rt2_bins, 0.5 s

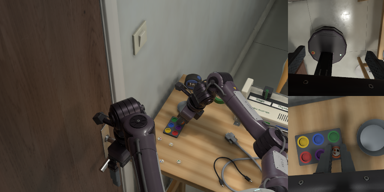R 591 -553 25, 42 4 -91, 9 -100 0, 14. L 437 -81 386, 0 0 -100, 0 -100 0, 110. Camera -73 463 1439, 44 -53 -73, -79 -61 -4

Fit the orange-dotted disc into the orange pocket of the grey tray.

0 128 128 127 128 128 128 188 128 128 128 128 128 128 0
